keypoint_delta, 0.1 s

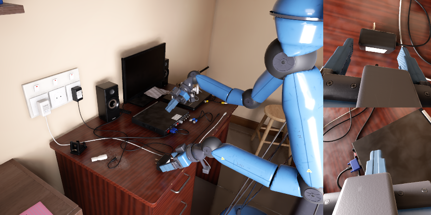R 56 604 1103, -61 64 -47, -61 0 80, 0. L 55 666 762, -63 67 40, 53 0 85, 85. Base. Camera 708, 2 48 88, 100 -3 0

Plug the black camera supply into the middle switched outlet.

R500500500 L490511506 B500500500
